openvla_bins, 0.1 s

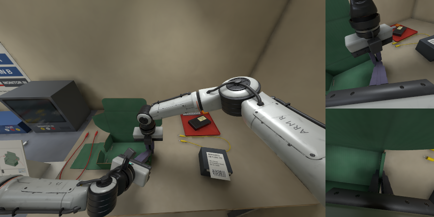R -65 226 582, 0 78 62, 100 -1 1, 9. L -68 208 506, 28 1 96, 93 23 -28, 0. Base. Camera 576, 0 -78 -62

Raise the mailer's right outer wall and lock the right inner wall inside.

128 128 128 128 128 128 14 128 128 128 128 128 128 0 128 128 128
